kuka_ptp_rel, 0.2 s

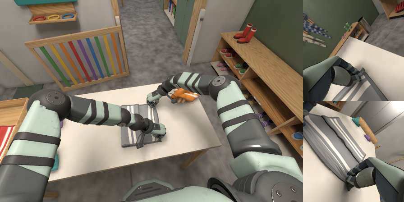R joints 87 21 48 56 12 -42 -113, 570 -116 16, 1 4 -100, 5 100 4, 0, tips 13 31 105, 18 42 106, 6 43 106, -10 39 102. L joints 94 1 45 95 5 -1 -91, 374 -110 16, 1 -5 -100, 7 100 -5, 0, tips 12 -31 105, 18 -43 106, 4 -42 105, -11 -39 102. Torso joints 747. Base. Head -12 54. Camera 126 -16 691, 57 -12 -81, -21 -98 0

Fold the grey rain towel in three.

R: PTP_REL {A1 2.98, A2 -0.40, A3 -0.62, A4 3.81, A5 1.78, A6 3.06, A7 1.10}
L: PTP_REL {A1 1.73, A2 2.65, A3 -0.07, A4 3.08, A5 -1.13, A6 -0.09, A7 -0.54}
